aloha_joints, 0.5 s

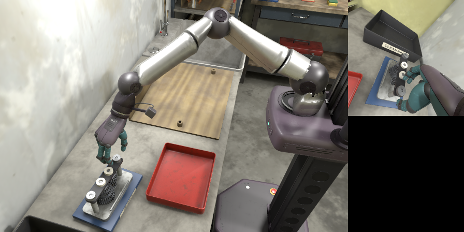R joints 11 69 61 69 -42 38 -28, 642 294 1003, 0 0 -100, 42 91 0, 50, tips 15 14 124, 23 79 125, 6 78 125, -10 40 66, -21 39 59. Torso joints 772. Base. Camera 357 810 1697, 13 -72 -68, -98 -20 1
[0.198, 1.199, 1.064, 1.212, -0.725, 0.664, -0.484, 0.52, 0.015, 0.014, 0.124, 0.023, 0.079, 0.125, 0.006, 0.078, 0.125, -0.010, 0.040, 0.066, -0.021, 0.039, 0.059, 0.772, 0.000, 0.000, 0.000]

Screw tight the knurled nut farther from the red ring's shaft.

[0.194, 1.191, 1.053, 1.216, -0.726, 0.653, -0.462, 0.38, 0.015, 0.021, 0.124, 0.023, 0.073, 0.125, 0.006, 0.072, 0.125, -0.010, 0.040, 0.066, -0.021, 0.039, 0.059, 0.772, 0.000, 0.000, 0.000]
